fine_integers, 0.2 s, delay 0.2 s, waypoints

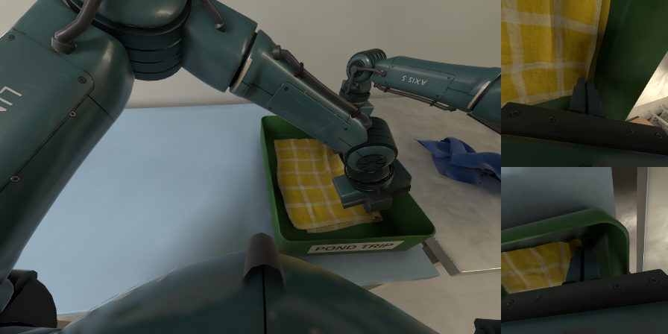R 568 -232 823, -1 0 -100, 11 -99 0, 3. L 334 -247 825, 7 -47 -88, 9 -88 47, 2. Base. Head 3 47. Camera 109 4 1178, 68 4 -73, 5 -100 0
56805,-23172,82320,-31336,-1692,183,260,33388,-24718,82516,26480,1394,678,199,0,0,0,518,8194

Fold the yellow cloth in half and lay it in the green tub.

56910,-23979,83250,-31340,-1682,176,2360,33451,-25483,83443,26466,1404,673,2325,-103,74,2,516,8193
